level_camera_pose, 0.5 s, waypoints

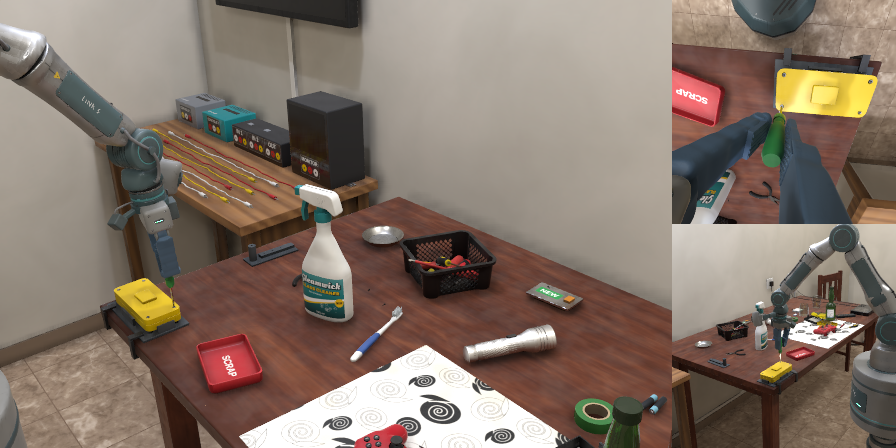R -360 655 1244, 9 100 2, -43 2 90, 17. Base. Camera 780, -2 42 91, 100 5 0
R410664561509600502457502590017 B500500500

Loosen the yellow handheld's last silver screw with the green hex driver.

R408664559502600509400502499000
